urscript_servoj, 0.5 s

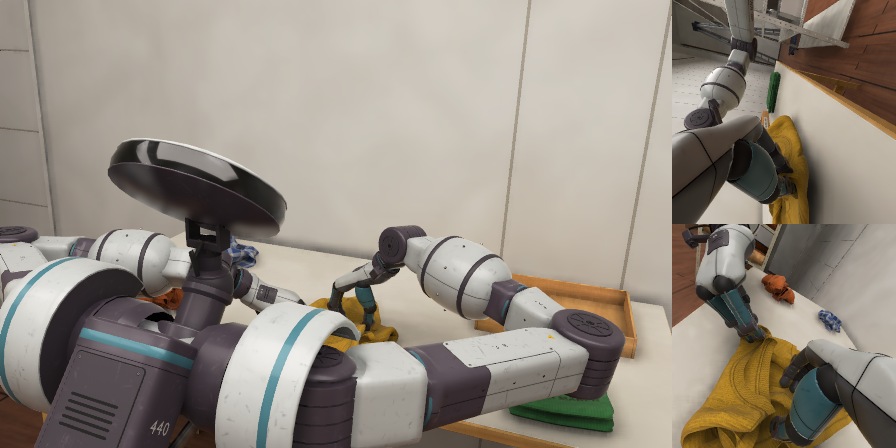R joints 121 44 -79 108 94 -62 -13, 713 -25 836, 0 -1 -100, 26 97 0, 49, tips 21 23 153, 30 93 154, 6 93 155. L joints 123 64 -88 143 44 -42 -4, 620 76 856, 72 -4 -70, -3 99 -10, 0, tips 21 -43 155, 29 -63 155, 5 -63 155. Torso joints 233. Base. Camera -501 -500 1487, 88 38 -30, 40 -91 3
servoj([2.1183, 0.7663, -1.3716, 1.8915, 1.6481, -1.0759, -0.2206]) # right
rq_move(149) # right
set_thumb([0.021, 0.023, 0.153]) # right
set_index([0.030, 0.093, 0.154]) # right
set_middle([0.006, 0.093, 0.155]) # right
servoj([2.1388, 1.1248, -1.5339, 2.4919, 0.7627, -0.7367, -0.0761]) # left
rq_move(255) # left
set_thumb([0.021, -0.043, 0.155]) # left
set_index([0.029, -0.063, 0.155]) # left
set_middle([0.005, -0.063, 0.155]) # left
set_torso([0.233])
set_base([0.000, 0.000, 0.0000])

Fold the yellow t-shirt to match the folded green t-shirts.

servoj([2.1174, 0.7671, -1.3714, 1.8917, 1.6480, -1.0748, -0.2215]) # right
rq_move(172) # right
set_thumb([0.021, 0.028, 0.153]) # right
set_index([0.030, 0.088, 0.154]) # right
set_middle([0.006, 0.086, 0.155]) # right
set_thumb([0.023, -0.067, 0.146]) # left
set_index([0.029, -0.047, 0.149]) # left
set_middle([0.006, -0.057, 0.152]) # left
